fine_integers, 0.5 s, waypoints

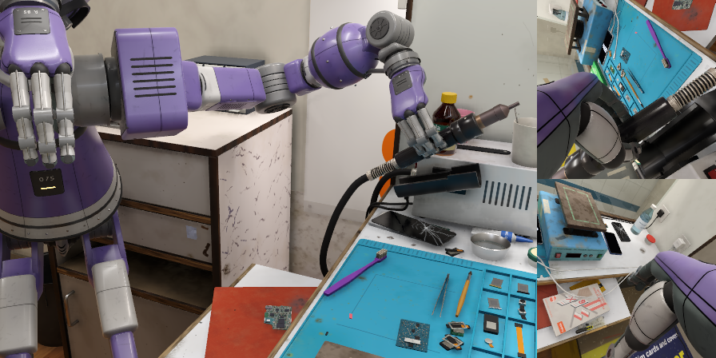R 442 44 1071, 0 0 -100, 100 0 0, 96, tips 15 -12 123, 21 106 124, 4 106 125, -13 107 122. L 279 652 954, 28 51 -81, -74 65 16, 26, tips 16 -28 123, 21 -69 125, 4 -69 124, -12 -69 122. Camera 1057 63 1240, -88 32 -36, 34 94 1
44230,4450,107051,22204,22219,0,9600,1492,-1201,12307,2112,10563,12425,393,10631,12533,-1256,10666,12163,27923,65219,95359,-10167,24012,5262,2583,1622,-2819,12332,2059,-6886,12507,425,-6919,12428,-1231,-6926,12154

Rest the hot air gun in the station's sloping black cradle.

44207,4428,107074,22205,22216,0,9600,1492,-1201,12307,2112,10562,12425,393,10631,12533,-1256,10666,12164,26945,66229,93915,-10146,24036,5288,1144,1468,-5418,11332,2025,-5161,11976,388,-6247,12225,-1238,-6564,12126
